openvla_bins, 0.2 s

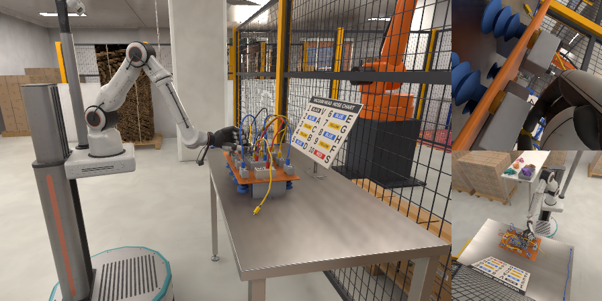R 123 -13 1279, 95 23 -22, 28 -28 92, 0, tips 25 51 155, 26 78 157, 9 65 89, -15 61 79, -32 59 72. Base. Camera 1368, -1 -96 -28

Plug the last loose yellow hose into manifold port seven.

129 130 129 128 128 128 0 128 130 127 128 126 127 128 128 128 128 128 128 128 128 128 128 128 128
